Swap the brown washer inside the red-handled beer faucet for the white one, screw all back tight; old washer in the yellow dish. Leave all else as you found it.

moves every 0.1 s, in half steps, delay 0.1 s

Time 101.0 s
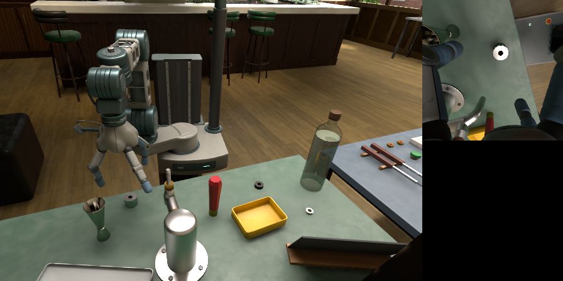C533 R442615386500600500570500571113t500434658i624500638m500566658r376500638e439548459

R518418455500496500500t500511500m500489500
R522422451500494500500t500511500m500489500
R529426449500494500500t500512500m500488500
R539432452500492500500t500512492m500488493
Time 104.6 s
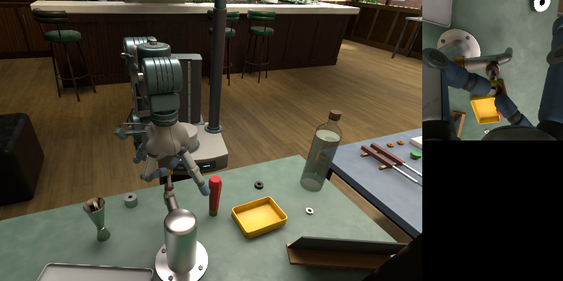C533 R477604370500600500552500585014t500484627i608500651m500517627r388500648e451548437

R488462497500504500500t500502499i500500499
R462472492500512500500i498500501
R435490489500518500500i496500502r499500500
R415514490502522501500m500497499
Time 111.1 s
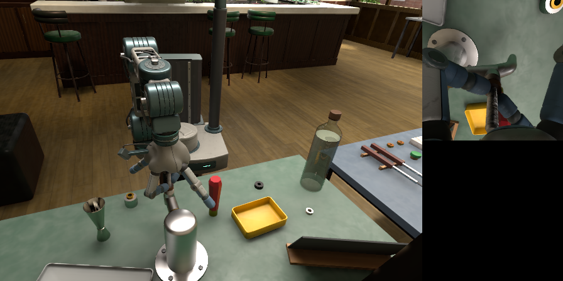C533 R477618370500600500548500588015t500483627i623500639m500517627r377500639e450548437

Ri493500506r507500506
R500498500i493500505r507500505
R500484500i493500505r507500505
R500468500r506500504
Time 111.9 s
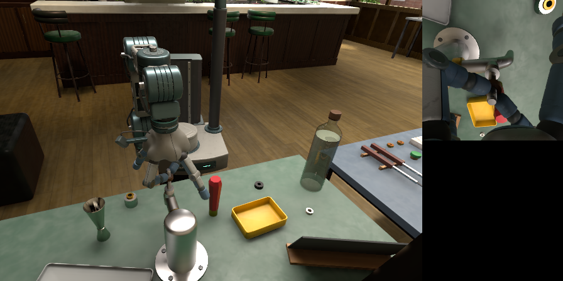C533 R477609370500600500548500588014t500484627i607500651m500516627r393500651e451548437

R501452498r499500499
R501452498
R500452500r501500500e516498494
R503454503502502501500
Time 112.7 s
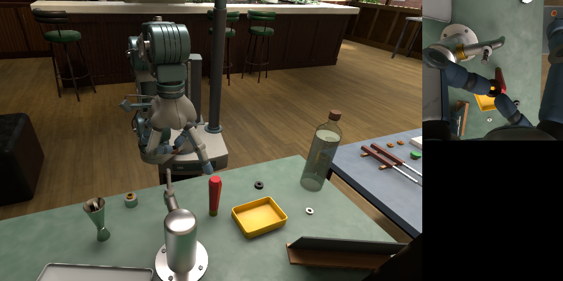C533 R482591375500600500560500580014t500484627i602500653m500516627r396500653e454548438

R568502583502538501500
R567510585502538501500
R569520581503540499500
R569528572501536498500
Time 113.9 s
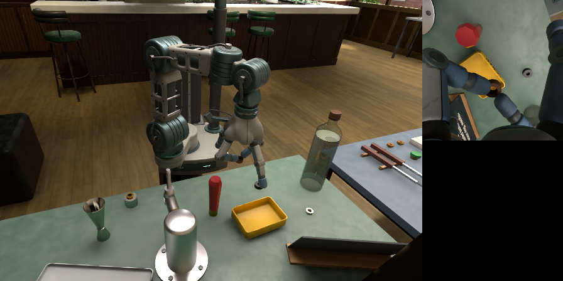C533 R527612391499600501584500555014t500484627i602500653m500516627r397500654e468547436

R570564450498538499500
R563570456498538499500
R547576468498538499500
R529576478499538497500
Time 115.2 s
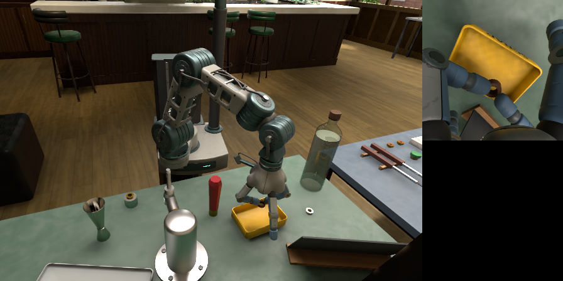C533 R543642379500600500599500517014t500484627i602500653m500516627r397500654e490552421

hold
R500522500
R501544498
R501554498
R500550500
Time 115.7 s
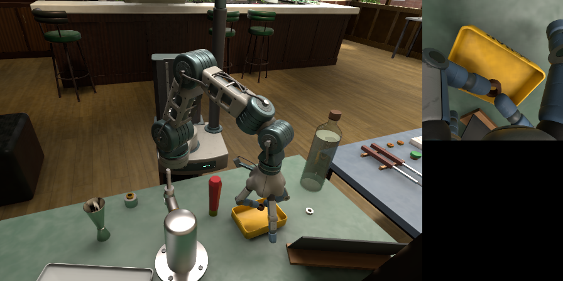C533 R543646379500600500599500517014t500484627i602500653m500516627r397500654e491553420

R500538500
R500528500m500499500
R500514500500498500500t500501500
Rt500499500m500501500
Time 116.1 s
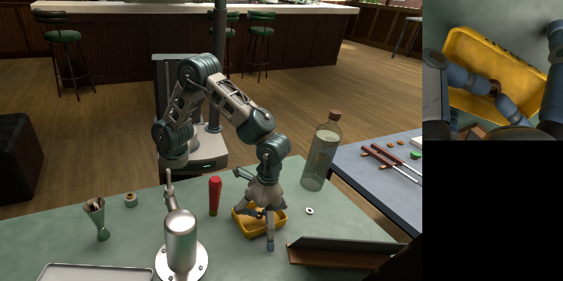C533 R543655379500600500599500517014t500484627i602500653m500516627r397500654e494554418

R500502500500498500500t500496500m500503499
Rt500494500m500506499
Rt500493500i510500495m500507500r494500496
Ri518500488r485500490
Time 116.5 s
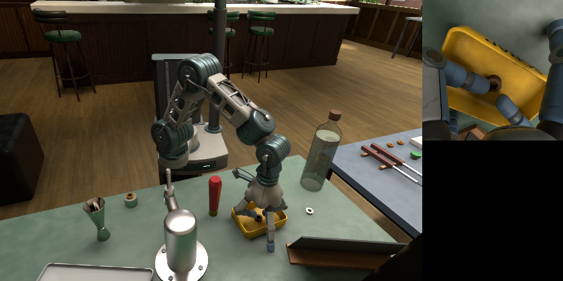C533 R543655379500600500598500518020t500481627i602500653m500519627r397500653e494554418

Rt500497500i516500490r483500488
R500488500i513500490r483500487
R499466502r491500492
R500446500i504500496m500501500
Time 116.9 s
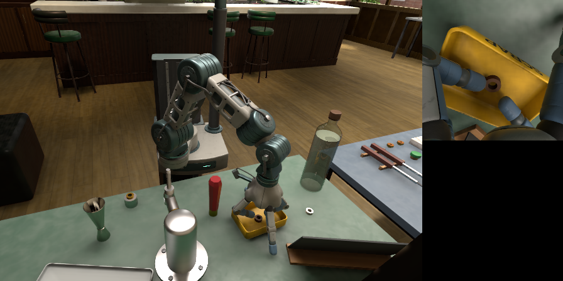C533 R543655379500600500598500518030t500476627i619500642m500524627r381500643e494554418

R500434500
R500430500
R500426500i501500499
R500426500r499500500
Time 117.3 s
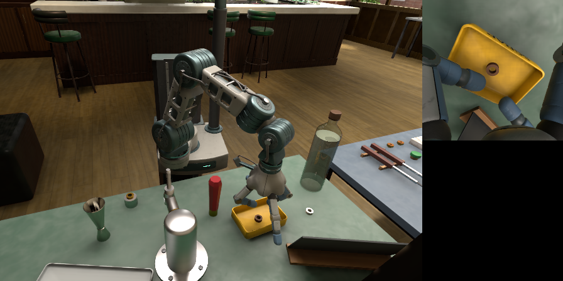C533 R543640379500600500598500518031t500475627i623500639m500525627r377500638e489551422

R500426500
R500426500
R500426500e492500503
R509438510502496501500
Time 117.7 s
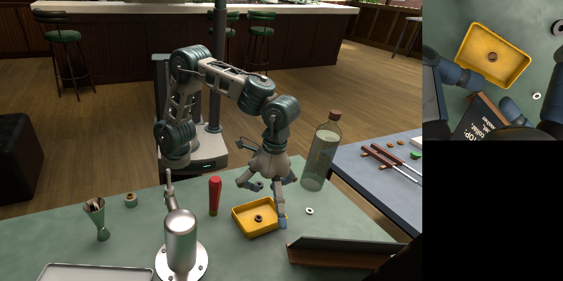C533 R543626379500600500598500518031t500475627i624500638m500525627r376500638e488550424

R520454529502488501500
R539474550500482500500
R556494566500480500500
R568512568500480500500
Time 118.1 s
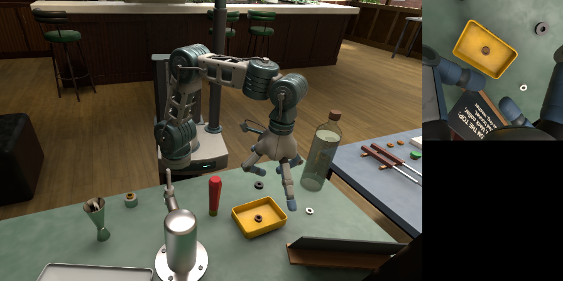C533 R548616384500600500597500525031t500475627i624500638m500525627r376500638e488550426

R582526556500480500500
R588538537500480500500
R592548515500480500500
R590556494500480500500
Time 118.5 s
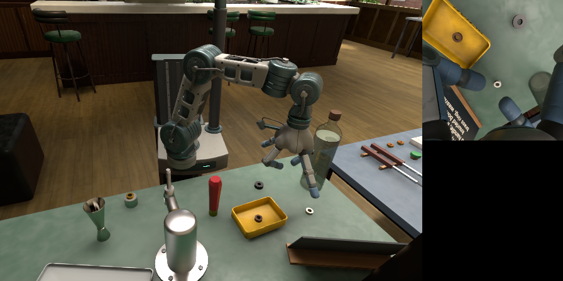C533 R564620396500600500592500539031t500475627i624500638m500525627r376500638e499551427

R584564478501480498500
R571568473501482498500
R557572471499482497500
R541570477499480497500
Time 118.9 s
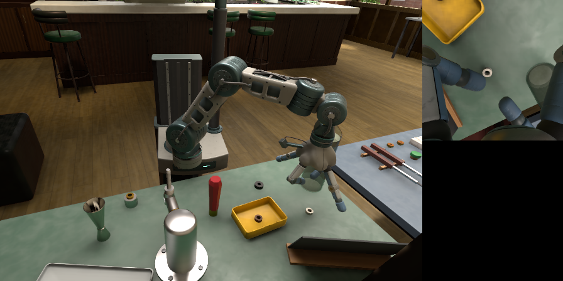C533 R581633393499600501586500552031t500475627i624500638m500525627r376500638e517558422

R525568483499480497500
R511556490499484497500
R502542496
R500524500
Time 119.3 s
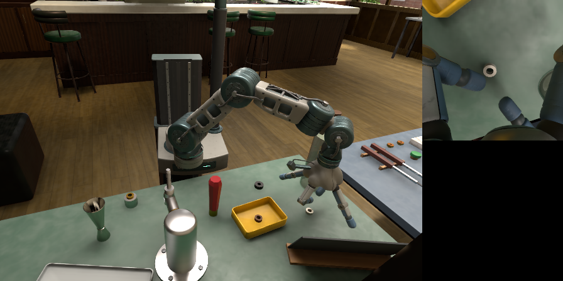C533 R588647389500600501578500563031t500475627i624500638m500525627r376500638e524564419

R498510499
hold
R498500499
hold
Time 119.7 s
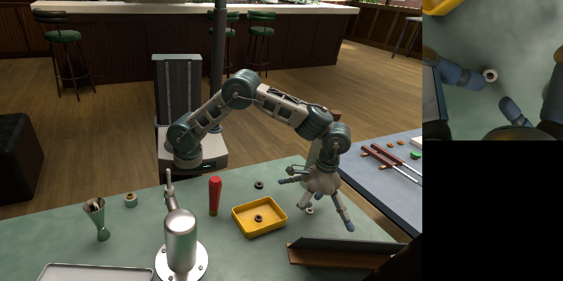C533 R588650389500600500577500563031t500475627i624500638m500525627r376500638e524565418

R500502500
R499516497
R496532494
R498540495
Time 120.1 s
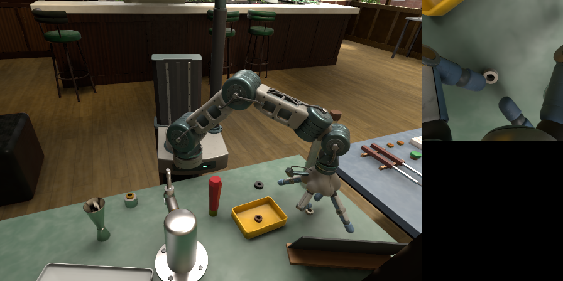C533 R587653389500600500577500563031t500475627i624500638m500525627r376500638e525565418

R499536497t500505500m500495500
R500528500
R500518500t500505500
R500510500t500505500m500495500
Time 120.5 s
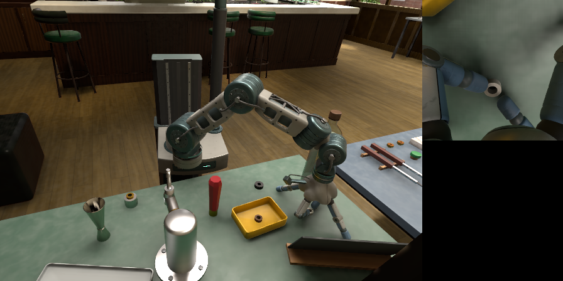C533 R587659388500600500577500563023t500480627i625500637m500521627r375500638e526567417

Rt500505500m500495500
Rt500505500m500495500
Rt500505500m500495500
Rt500500499i498500502m500499498r501500501
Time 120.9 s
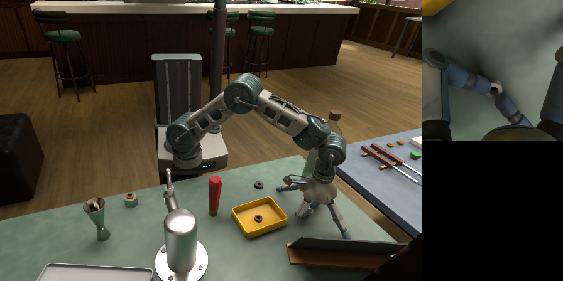C533 R587659388501600500577499563015t500484628i625500637m500518628r375500637e526567417

Rt500501498i495500505m500497497r505500504
Ri493500507r507500507
Rr507500506
hold
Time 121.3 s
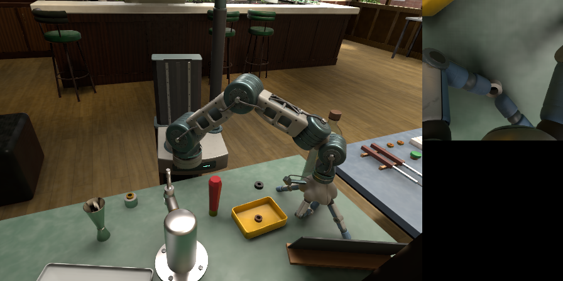C533 R587659388500600500577499563015t500484627i625500637m500518627r375500637e526568417

R500498500
R500480500i493500507r507500507
R498456499499494502500t500502499i492500506r508500506
R492434499500484500500i492500506r508500506
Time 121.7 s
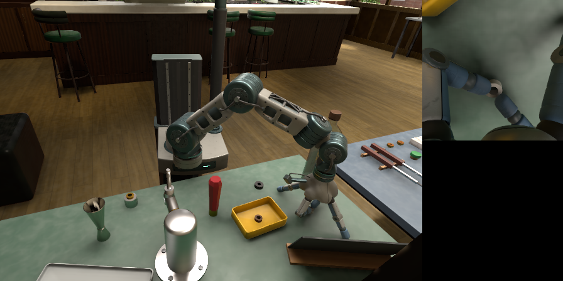C533 R587656388500600500577500564015t500484627i619500642m500518627r381500642e526567417

R479416497500478500500i493500505r507500505
R462404492500474500500i493500505r507500505
R447402492500472500500i493500505r507500505
R432406490500474500500i493500504r507500505
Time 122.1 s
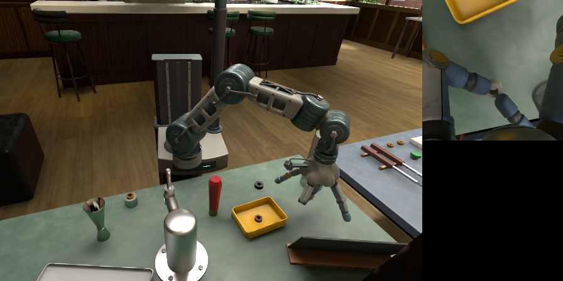C533 R582638387500600500565500576015t500484627i611500648m500518627r389500648e519561419

R421414486499474502500
R414422486501474503500
R411428484501474503500i496500502r499500499
R405434482502474501500
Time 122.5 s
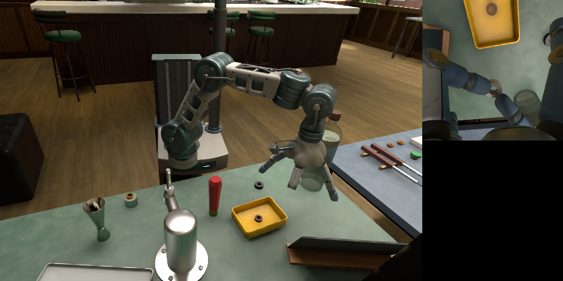C533 R565621385500600500550500587015t500484627i605500652m500518627r395500652e505554422

R401440482502484501500
R396444482500502500500r501500500
R396448482499514502500r503500501
R396450482501520503500
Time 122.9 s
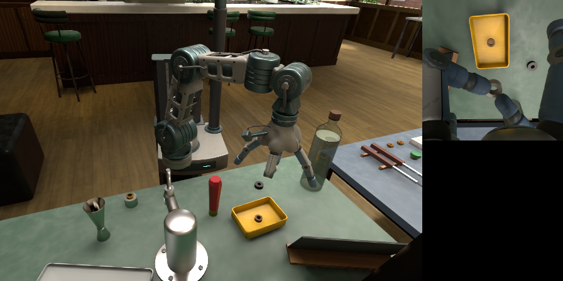C533 R544608381501600500544500590015t500484627i602500653m500518627r394500651e489550425

R394454481501522503500r504500502
R393458481502524501500
R391460480502526501500e441496515
R391464480500526500500
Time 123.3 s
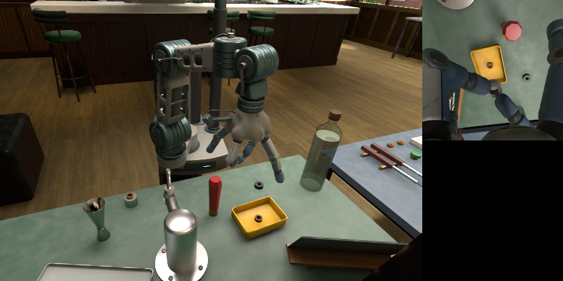C533 R522599377501600500558500582015t500484627i602500653m500518627r398500653e476548429

R389468479
R388470481499496502500
R390476482501480503500
R388482481501474503500
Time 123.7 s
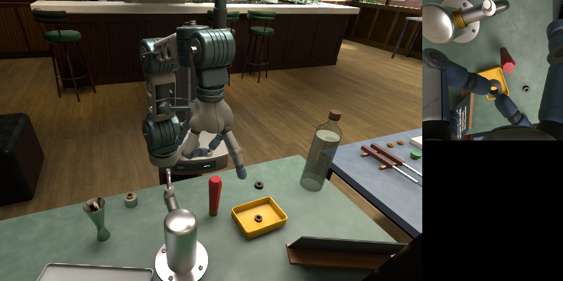C533 R499592373500600500562500579015t500484627i602500653m500518627r398500653e465548433

R399494481500474500500
R415510484500474500500
R443528490499478502500
R474544495
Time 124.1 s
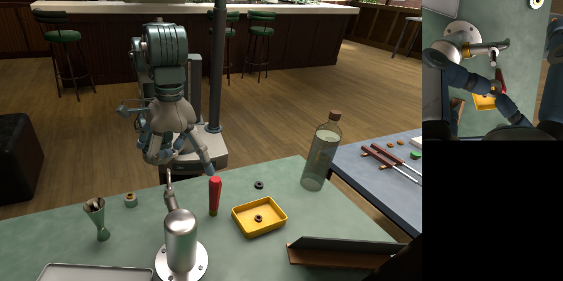C533 R479592370501600500546499589015t500484627i602500653m500518627r398500653e457548435

R494546499
R502540501
R500526500
hold
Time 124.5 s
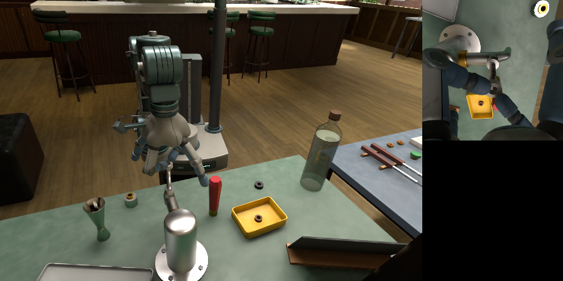C533 R477601370500600500543500590015t500484627i602500653m500518627r398500653e454548437

hold
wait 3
R502500501
hold
hold
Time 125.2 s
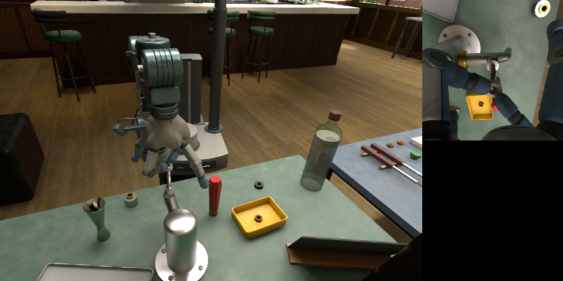C533 R477602370500600500544500590015t500484627i602500653m500518627r398500653e454548437

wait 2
R501502498
R501506498
R500508500
R500510500
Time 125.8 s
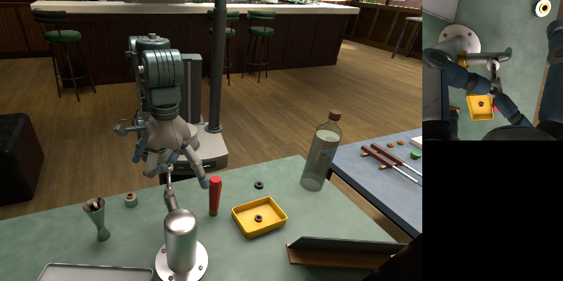C533 R477602369500600500544500590015t500484627i602500653m500518627r398500653e454548437

R500512500
R500514500
R500512500500500500500
R502512501e490502498
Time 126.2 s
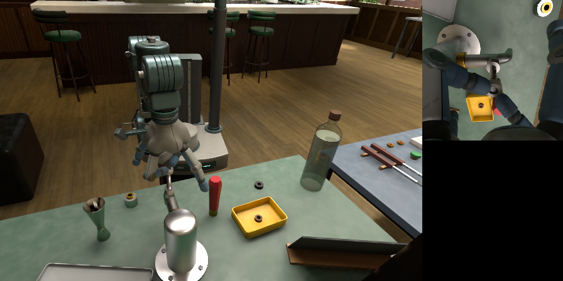C533 R477604369500600500544500590015t500484627i602500653m500518627r398500653e454548437

R502512501
R499510502
R499512502t500502498
R500512500
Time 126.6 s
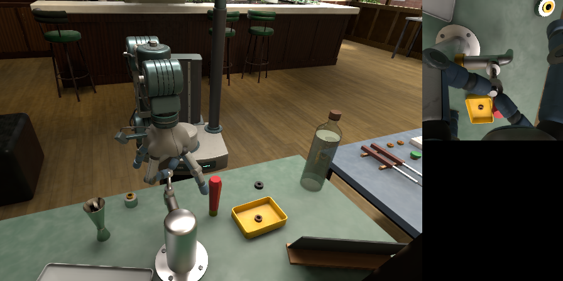C533 R477607369500600500544500590014t500484627i602500653m500517627r398500653e452548437

R500512500
R500510500
R499510502
R499512502
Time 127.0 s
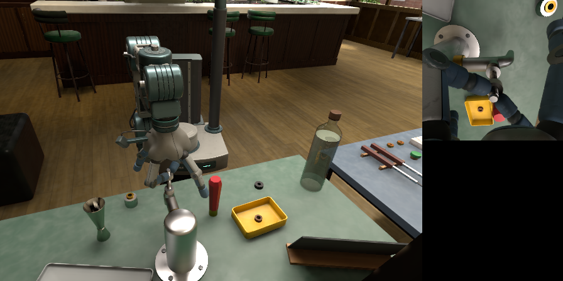C533 R477609369500600500544500590014t500484627i602500653m500517627r398500653e452548437

R500512500
R500512500
R499512502
R499512502
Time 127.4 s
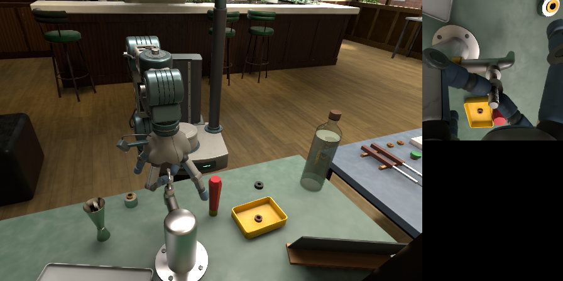C533 R477612369500600500544500590014t500484627i602500653m500517627r398500653e452548437

R500512500
R500510500
R499510502
R499512502
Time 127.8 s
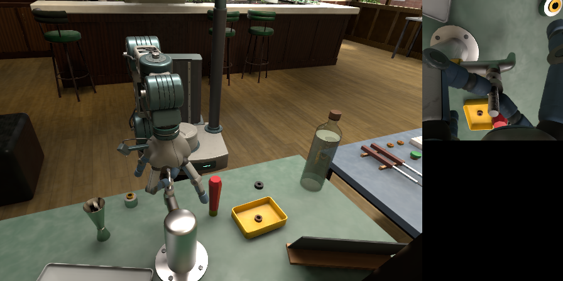C533 R477614369500600500544500590014t500484627i602500653m500517627r398500653e452548437

R500512500
R500512500
R500512500
R500508500t500501499m500499499
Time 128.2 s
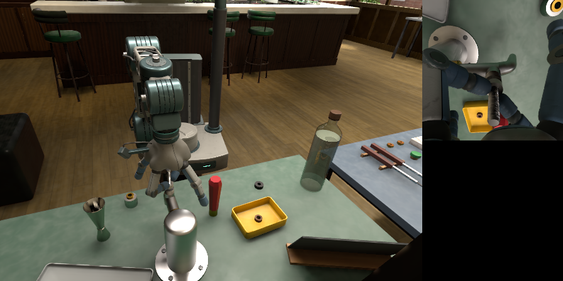C533 R477617369500600500544500590014t500484627i602500653m500517627r398500653e452548437

R500504500500498500500t500500501m500500499
Rt500498500m500502500
Rt500495500m500505500
Rt500492500i506500497m500507501r494500497
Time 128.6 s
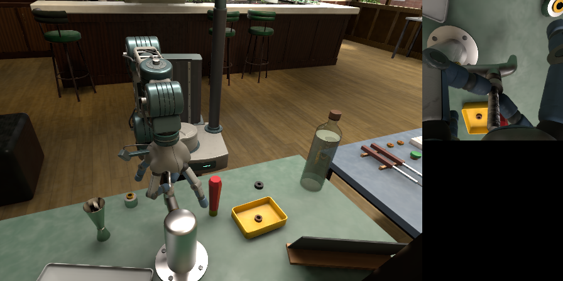C533 R477618369500600500543500590015t500484627i602500653m500517626r398500653e452548437

Rt500493500i513500492r487500492
Ri514500491r483500489
R500496500i514500490m500502500r486500490
R499480502i511500491r489500492
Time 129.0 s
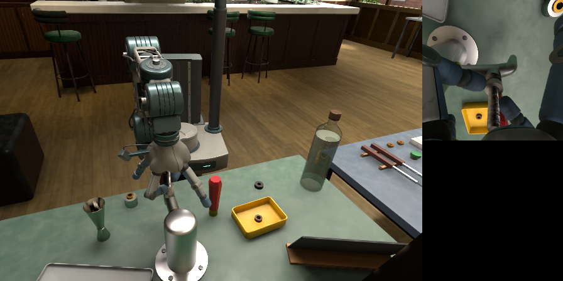C533 R477618369500600500543500590029t500476627i612500648m500524627r388500648e452548437

R500462500
R502446501r496500496
R500436500i502500498
R500432500
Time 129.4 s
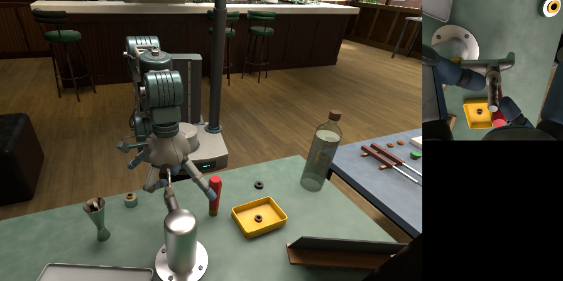C533 R477609370500600500543500590030t500475627i623500639m500525627r377500639e453548437

R496436498i501500499
R476452494500506500500
R452472490500514500500
R425498491502520501500
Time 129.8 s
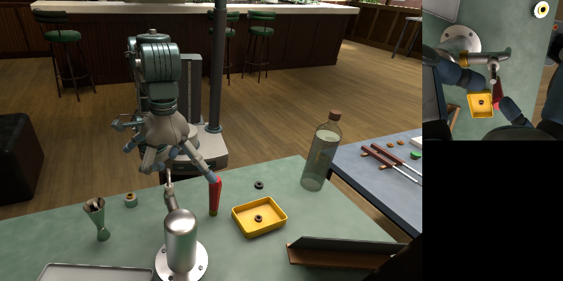C533 R476598369500600500544500590031t500475627i624500638m500525627r376500639e453548437

R410520495502524501500
R409540508500524500500
R412552524500522500500
R427560542500518500500
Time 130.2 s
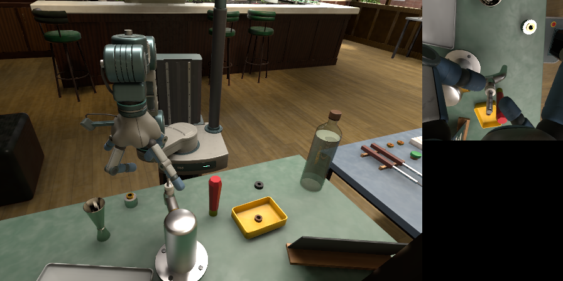C533 R458601368500600500558500581031t500475627i624500638m500525627r376500639e449548439

R441566553498516499500
R457572562500514500500
R469576565500512500500
R478580560499510502500
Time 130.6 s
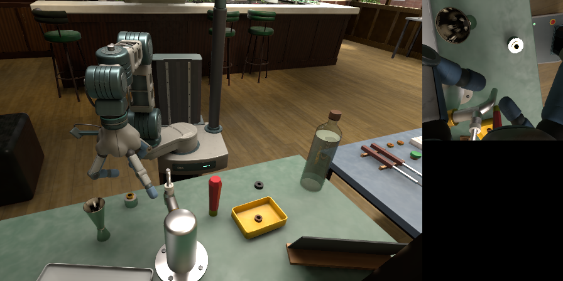C533 R446615379501600500567499574031t500475627i624500638m500525627r376500639e443547451

R483580552499510502500
R489576539500510500500
R492570527500512500500
R497562516500512500500
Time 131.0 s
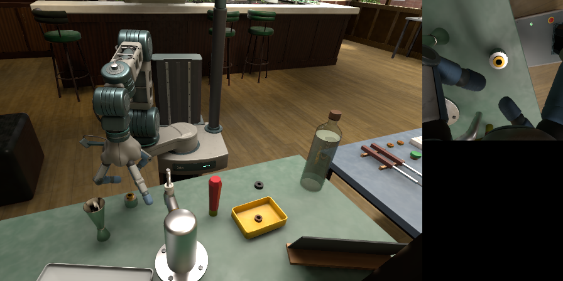C533 R442632390500600500573500568031t500475627i624500638m500525627r376500639e441548459

R500550509500510500500
R501530503500506500500
hold
hold
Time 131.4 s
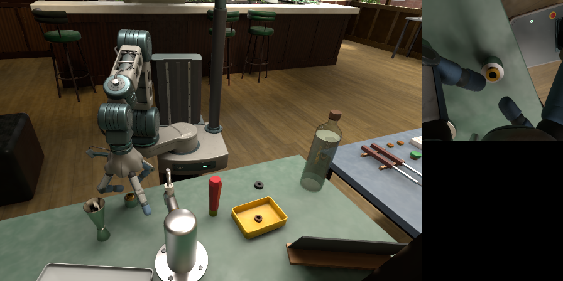C533 R441643392500600500578500563031t500475627i624500638m500525627r376500639e441548458

hold
R498516499
R498530499
R497536501
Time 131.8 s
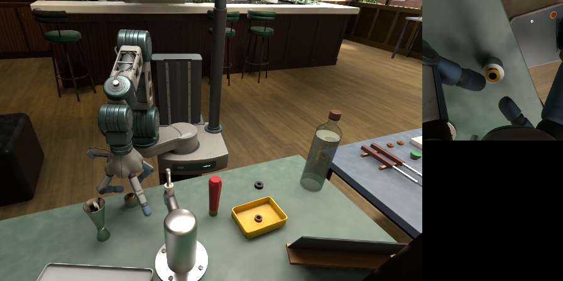C533 R441644392500600500578500563031t500475627i624500638m500525627r376500639e441548457

R499532502t500505500m500495500
R500524500
R500516500m500495500
R500510500t500505500m500495500
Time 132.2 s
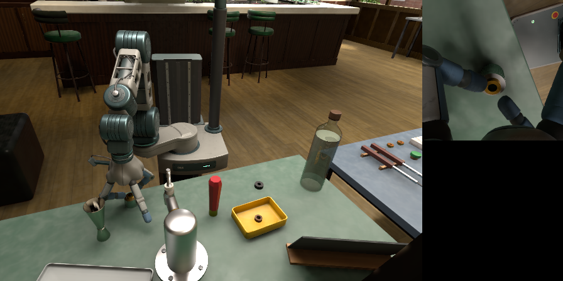C533 R441651392500600500578500563024t500479627i624500638m500522627r376500639e441547454

Rt500505500m500495500
Rt500505500m500495500
Rt500501500m500499500
Rt500500499i498500502m500499498r501500500
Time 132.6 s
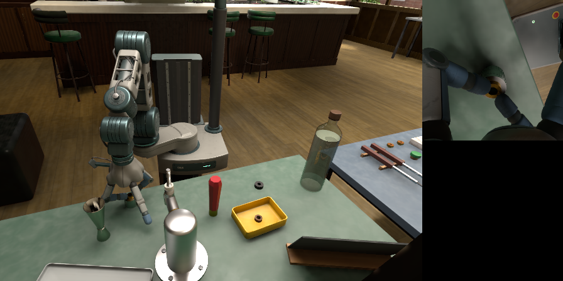C533 R441652392500600500578500563014t500484627i624500638m500517627r376500639e441547453

Rt500501498i496500504m500498497r504500504
Ri493500506r507500506
Rt500502499i493500505m500497498
Ri493500505r507500505
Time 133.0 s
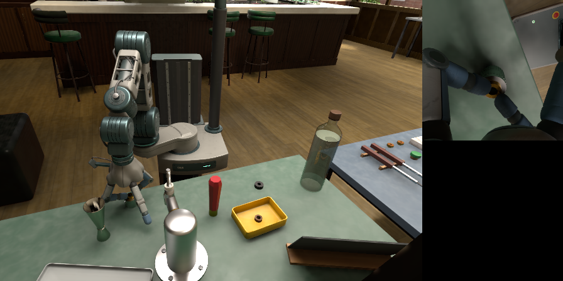C533 R441652392500600500578500563014t500484627i621500641m500517627r379500641e441547453

R500488500i493500505r507500505
R500470500i493500505r507500505
R501450498500498500500i494500504r507500505
R502436495500492500500i493500504r507500505
